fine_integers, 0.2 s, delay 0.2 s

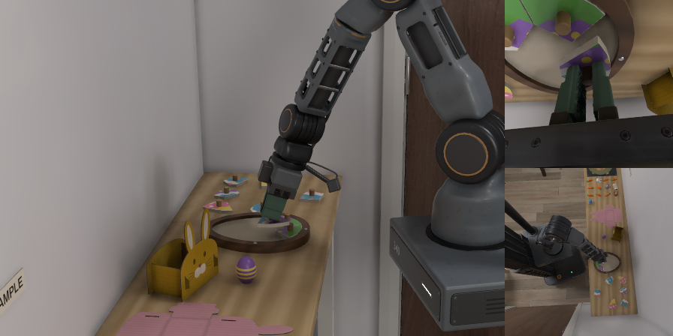R 390 -213 70, 34 -3 -94, 8 100 0, 11. Base. Camera 617 1336 690, -12 -94 -32, -99 13 -3
39008,-21328,6962,1177,27927,-237,1126,0,0,0

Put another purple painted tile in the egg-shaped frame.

39568,-20095,5264,100,27922,71,44,-13,0,-2
